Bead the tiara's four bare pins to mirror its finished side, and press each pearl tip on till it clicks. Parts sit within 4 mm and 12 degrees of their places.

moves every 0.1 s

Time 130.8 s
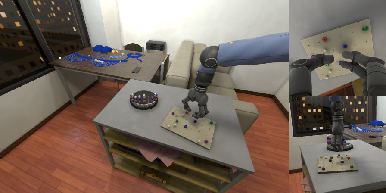C538 R575638378500600500560500420018t500479658i515520660m485520660e654511318

R517528490e513519495
R508522495
R501511498
R499504499
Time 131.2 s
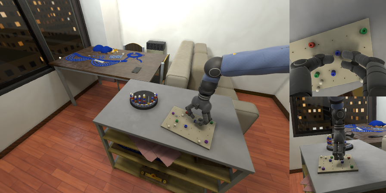C538 R580648375500600500560500420018t500479658i515520660m485520660e657516316

hold
hold
hold
R498501500500507500500
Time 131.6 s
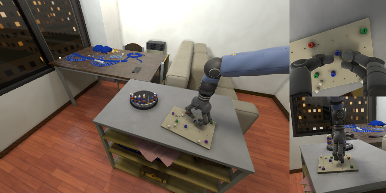C538 R580648376500600500559500419018t500479658i515520660m485520660e657516317

R498504500501513500500
R498508500501512500500
R498508500500507500500
R499505500
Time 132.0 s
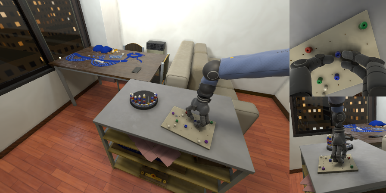C538 R579652376500600500547500412018t500479658i515520660m485520660e657519318

R499501499
R499499499
R499499499
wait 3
Rt500505500i500495500m500495500
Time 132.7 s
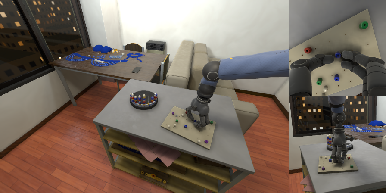C538 R579652376500600500547500412018t500479658i515520660m485520660e657520318

hold
Ri500495500
Rt500503500i500496499m500496500
Rt500499500i500499499m500500499
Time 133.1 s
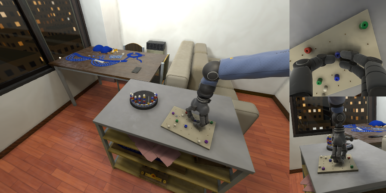C538 R579652376500600500547500412010t500483659i515515661m485515660e657520318

Rt500501498i500498498m500499499
Rt500503497i500497498m500499499
Rt500503498i500498499
Rt500503499i500497499m500498500
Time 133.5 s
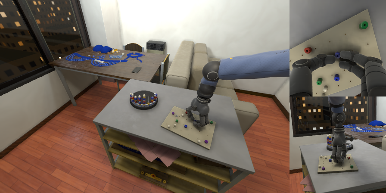C538 R579652376500600500547500412009t500483658i515515660m485514659e657520318

Rt500504499i500496499
Rm500498500
Rt500504498i500495498
Rt500504498i500494498m500498499
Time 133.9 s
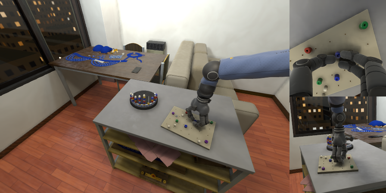C538 R579652376500600500547500412007t500484658i515516660m485512659e657520318

R499496499
R499491499
R497482501t500505498m500499500e499489497
R493472502
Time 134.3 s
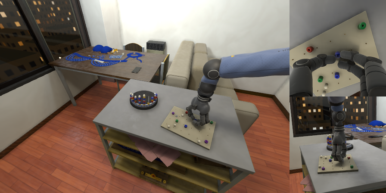C538 R579649376500600500547500412007t500484658i515515661m485510658e657517317

R483466506
R471465512500499500500
R461470518500497500500
R455477521500497499500e463485527
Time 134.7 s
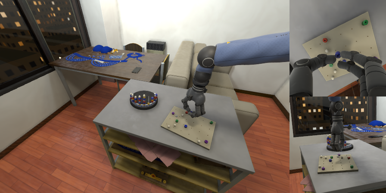C538 R568635381500600501549501413006t500484659i515516661m485510658e649510322

R453484521500497499500e460488529
R451486522500497500500e458491529
R452487521500497501500e461494526
R451486522500496501500
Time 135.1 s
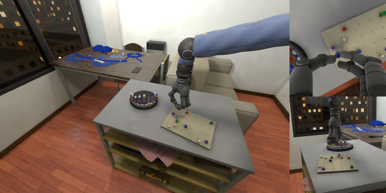C538 R549630391501600500552500415006t500484659i515516661m485510658e632504333

R451486522501496500500
R451487522501497500500
R450486522501497500500
R451486522500497500500e454496519
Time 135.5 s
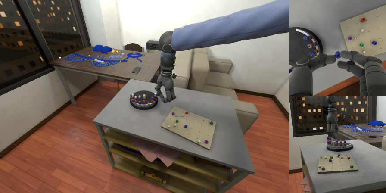C538 R529624400501600500557500418006t500484659i515516661m485510658e613503343

R452487522500497500500e453496517
R454490521501498500500i500493497e456499515
R461494517501498501500e464503513
R471500512
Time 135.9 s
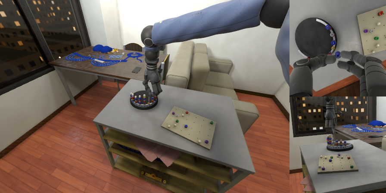C538 R510620409501600500560499420006t500484659i515515661m485510658e594501349

R484503506
R493503502
hold
hold
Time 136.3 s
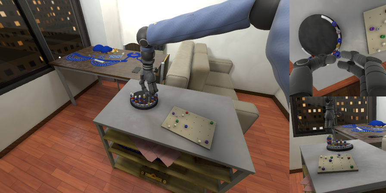C538 R506622411500600500560500420006t500484659i515515661m485510658e590502351

hold
hold
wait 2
R501504500
R502510501
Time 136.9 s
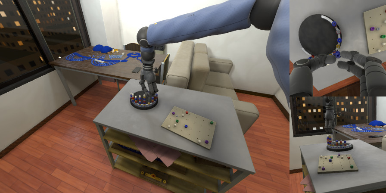C538 R506622412500600500560500420006t500484659i515515661m485510658e591503351

R502512501
R500510500
R499508499
R499508498
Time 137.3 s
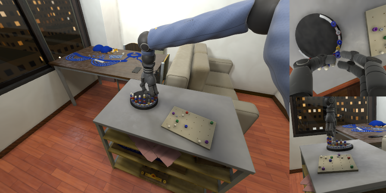C538 R507627412500600500560500420006t500484659i515515661m485510658e591506352

R499511499
R499516499
R499521500
R499524499
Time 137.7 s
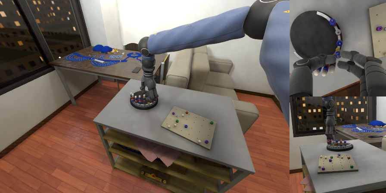C538 R507634412500600500560500420006t500484659i515515661m485510658e591510354

R499522499
R499516499e497509504
R499509499e496505503
Re498504502
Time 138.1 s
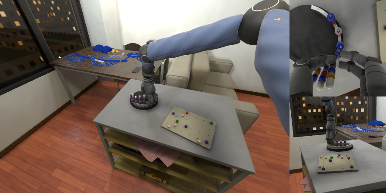C538 R507642412500600500560500420006t500484659i515515661m485510658e590514356

hold
R500499499
hold
R499499499
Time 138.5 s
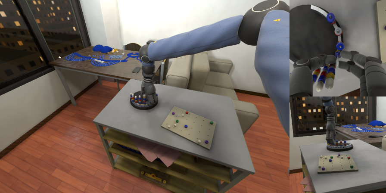C538 R507642412500600500560500420006t500484659i515515661m485510658e590514356

Rt500503498i500494497
R499499499t500501499i500498499
Rt500499500i500501500m500501500
Rt500498500i500502500m500502500
R499497499t500496500i500504500m500504500
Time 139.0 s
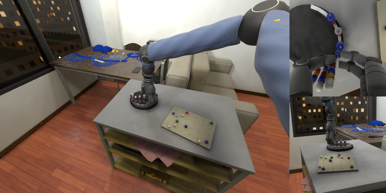C538 R507642412500600500560500420008t500483659i515516661m485511658e590514356

R499491499t500496500i500504500m500504500
R499483499i500502500m500505501
R499470499t500499500m500505502
R501461498i500499499
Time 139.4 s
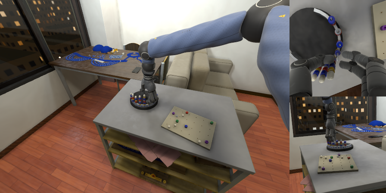C538 R507636412500600500560500420016t500480659i515519661m485516659e591511354

R512462493500496499500
R525473486500491499500
R536488481500482500500m500501500
R542502478499473500500e535490483
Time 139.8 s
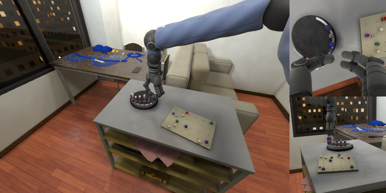C538 R517625407500600501570501429016t500479659i515519660m485518660e601502348

R543510477499467499500
R543511477500464499500
R543511477500462499500
R543512477499462499500
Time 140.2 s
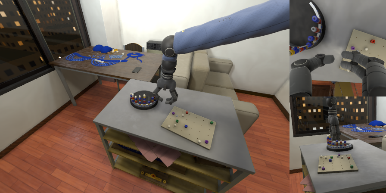C538 R535630398500600501596500474017t500480659i515519660m485518660e616498340

R542515477499464499500e532498481
R539520479499468500500e536512485
R532525483500476500500e535527491
R525531487500484499500e526529497
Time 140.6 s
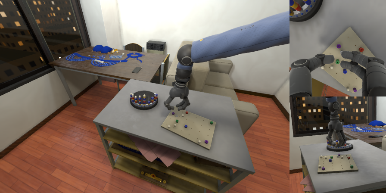C538 R551638389499600501598500520017t500480659i515519660m485518660e631503333

R514528492500491499500e512522502
R504520496e504514504
R500511498
hold
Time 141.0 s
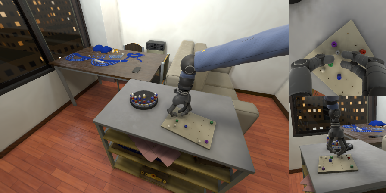C538 R555648387500600501596500527017t500480659i515519660m485518660e634508334

R499499499
hold
hold
R499502499
R498506499
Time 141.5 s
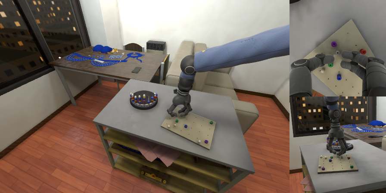C538 R555649387500600501596500527017t500480659i515519660m485518660e634509334

R498510499
R498510500
R499506500
R499502499500500500500
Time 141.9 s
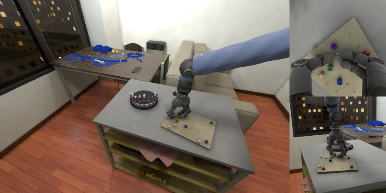C538 R555653387500600501596500527017t500480659i515519660m485518660e633512335

hold
hold
hold
Rt500505500i500495500m500495500
hold
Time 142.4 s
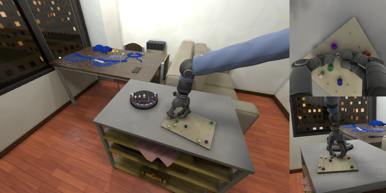C538 R555653387500600501596500527012t500482659i515517660m485516660e634512335

Rt500505500i500495500m500495500
Rt500500499i500499500m500499500
Rt500501499i500498499m500498499
Rt500500499m500499500
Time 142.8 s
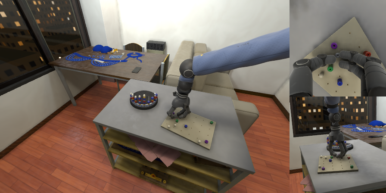C538 R555653387500600501596500527007t500484658i515514660m485513660e634512335

Rt500502499i500498499m500498499
Rt500503498i500496498m500497498
Rt500504498
Rm500497499
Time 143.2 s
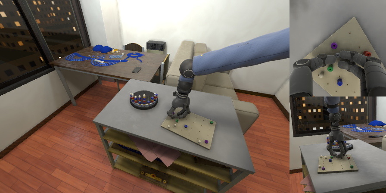C538 R555653387500600501596500527005t500485658i515514660m485511658e634512335

hold
Ri500495498
Rt500504498
R499496499
R499491499
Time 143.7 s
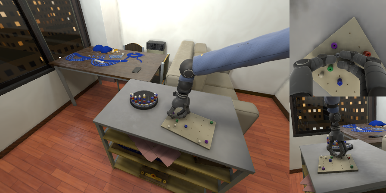C538 R555653387500600501596500527004t500485658i515514660m485509658e634512335

R497483500500502500500
R494473502500504500500
R486466506500510500500t500503499e491483499
R476463511500519500500
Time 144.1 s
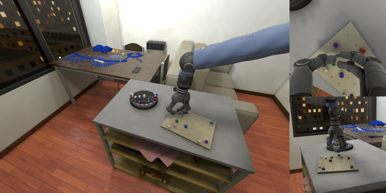C538 R552643388499600501598500520004t500485658i515514661m485509658e632506334

R466465516500527500500m500500501
R460473519499532500500
R456478521499535500500
R454481522500536500500i500495498
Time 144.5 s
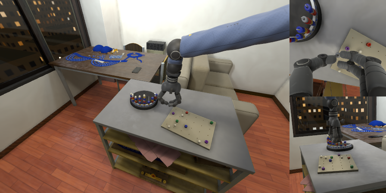C538 R537631396500600500597500475004t500485658i515514660m485509659e620504340

R454481521501536500500t500502499m500501500e461502520
R454482520501535500500i500496498e460502519
R456483520501531500500e461504517
R456485521500527500500t500501499e459503516
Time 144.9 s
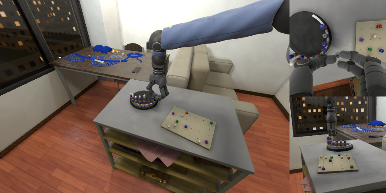C538 R518624405501600500573499432004t500485658i515514661m485510659e603504348

R463491518500518500500e460494510
R473497512501509500500e468491506
R484501506t500502499e482496503
R494501502t500503499
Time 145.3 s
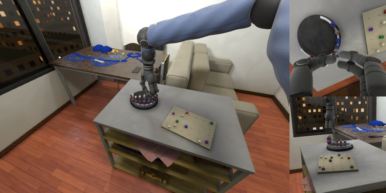C538 R507622411501600500560499420005t500485659i515513660m485510659e590501351

hold
Ri500496498
hold
hold
hold
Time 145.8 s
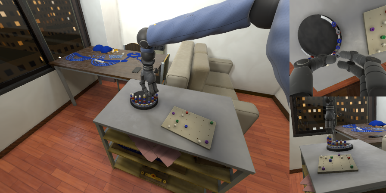C538 R506623412501600500560500420005t500485659i515513660m485510659e590501351

R499499499
Ri500497499
R499499499500501500500t500502499
hold
hold
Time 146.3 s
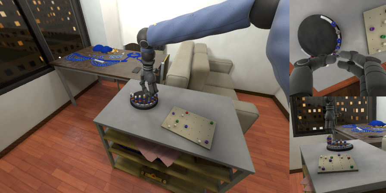C538 R506623412500600500559500420004t500485659i515514661m485510659e590501351

R500505499
R501511500
R501513500m500501501
R500510500
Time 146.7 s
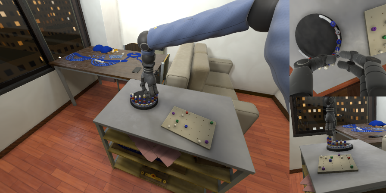C538 R507627412500600500559500420005t500485659i515514661m485510659e590504352

R499508499
R499508499
R499514499t500501499
R499520499
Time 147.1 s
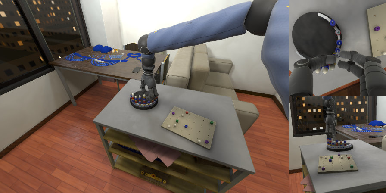C538 R507632412500600500559500420005t500485659i515514661m485511660e590507353

R500521499
R500518499
R499510499t500502499
R499502499
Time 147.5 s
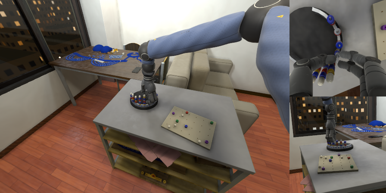C538 R507639412501600500559499420005t500485659i515513661m485511660e590512355

hold
R499499499
hold
hold
Ri500498499
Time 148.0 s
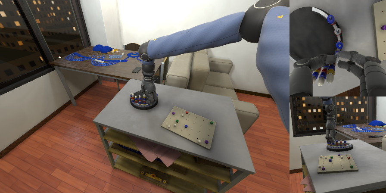C538 R507640412500600500559500420005t500485659i515513661m485511660e590512355

R499499499t500501500i500499500
Rt500499500i500501500m500501500
R499497499t500497500i500502500m500503500
R499489499t500496500i500504500m500504500
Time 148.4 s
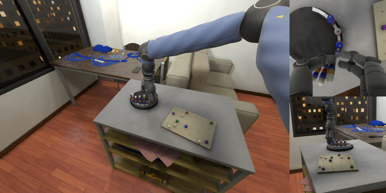C538 R507639412500600500559500420008t500483659i515514661m485512660e590512355

R500480499t500495500i500506500m500508500
R502467498e503481492
R508460497i500503499e507476489
R525469493
